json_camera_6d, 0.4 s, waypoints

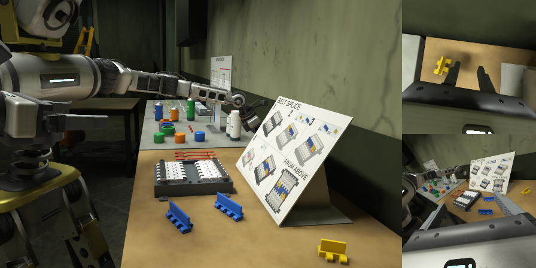R -208 -33 493, 60 -3 80, 78 24 -58, 110. L 267 27 1201, 56 80 22, 4 24 -97, 40. Base. Camera 1217, 2 -97 -24
{"right": {"position": [-0.208, -0.033, 0.493], "rotation": [0.174, -0.971, -0.162, 0.783, 0.236, -0.576], "gripper": 0.110}, "left": {"position": [0.267, 0.027, 1.201], "rotation": [0.826, -0.554, -0.102, 0.040, 0.238, -0.970], "gripper": 0.040}, "base": [0.000, 0.000, 0.000]}

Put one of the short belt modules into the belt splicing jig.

{"right": {"position": [-0.208, -0.033, 0.493], "rotation": [0.174, -0.971, -0.162, 0.783, 0.236, -0.576], "gripper": 0.110}, "left": {"position": [0.232, 0.012, 1.262], "rotation": [0.828, -0.536, -0.167, -0.041, 0.239, -0.970], "gripper": 0.040}, "base": [0.000, 0.000, 0.000]}
